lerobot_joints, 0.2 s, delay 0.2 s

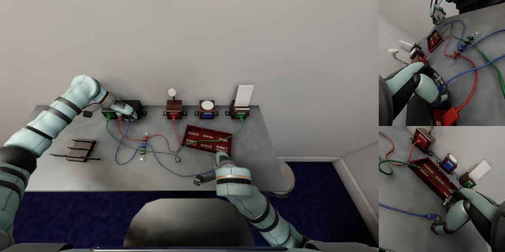R joints 3 14 -45 140 27 -134 102, 292 -98 32, -2 6 -100, 97 -22 -3, 16, tips 14 20 90, 14 60 91, 5 37 62. L joints 43 49 -31 77 123 -96 -45, 497 256 31, 0 0 -100, 6 100 0, 0, tips 17 -31 91, 16 -44 92, 6 -37 59. Torso joints 244. Base. Head 0 50. Camera 127 1 557, 55 0 -84, 0 -100 0
{"right_j1.pos": 3.4, "right_j2.pos": 14.2, "right_j3.pos": -45.4, "right_j4.pos": 140.2, "right_j5.pos": 27.2, "right_j6.pos": -134.3, "right_j7.pos": 102.3, "right_grip.pos": 20, "right_thumb_x.pos": 14.3, "right_thumb_y.pos": 19.7, "right_thumb_z.pos": 90.0, "right_index_x.pos": 14.1, "right_index_y.pos": 59.6, "right_index_z.pos": 91.3, "right_middle_x.pos": 4.9, "right_middle_y.pos": 36.7, "right_middle_z.pos": 62.2, "left_j1.pos": 42.7, "left_j2.pos": 49.4, "left_j3.pos": -30.6, "left_j4.pos": 77.3, "left_j5.pos": 123.3, "left_j6.pos": -96.3, "left_j7.pos": -45.5, "left_grip.pos": 0, "left_thumb_x.pos": 17.3, "left_thumb_y.pos": -30.9, "left_thumb_z.pos": 90.5, "left_index_x.pos": 15.8, "left_index_y.pos": -43.8, "left_index_z.pos": 91.7, "left_middle_x.pos": 5.8, "left_middle_y.pos": -36.6, "left_middle_z.pos": 58.7, "t1.pos": 244.3, "forward.pos": 0.0, "left.pos": 0.0, "turn_left.pos": 0.0, "pan.pos": -0.1, "tilt.pos": 49.9}

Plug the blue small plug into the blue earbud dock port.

{"right_j1.pos": 3.4, "right_j2.pos": 14.2, "right_j3.pos": -45.5, "right_j4.pos": 140.3, "right_j5.pos": 27.2, "right_j6.pos": -134.4, "right_j7.pos": 102.3, "right_grip.pos": 20, "right_thumb_x.pos": 14.3, "right_thumb_y.pos": 19.5, "right_thumb_z.pos": 90.0, "right_index_x.pos": 14.1, "right_index_y.pos": 59.7, "right_index_z.pos": 91.3, "right_middle_x.pos": 5.0, "right_middle_y.pos": 36.7, "right_middle_z.pos": 62.3, "left_j1.pos": 42.1, "left_j2.pos": 50.0, "left_j3.pos": -30.4, "left_j4.pos": 79.0, "left_j5.pos": 123.3, "left_j6.pos": -96.0, "left_j7.pos": -44.8, "left_grip.pos": 0, "left_thumb_x.pos": 15.3, "left_thumb_y.pos": -37.9, "left_thumb_z.pos": 87.5, "left_index_x.pos": 16.8, "left_index_y.pos": -36.8, "left_index_z.pos": 87.7, "left_middle_x.pos": 5.7, "left_middle_y.pos": -36.7, "left_middle_z.pos": 58.5, "t1.pos": 244.3, "forward.pos": 0.3, "left.pos": 0.0, "turn_left.pos": 0.0, "pan.pos": -0.1, "tilt.pos": 49.9}
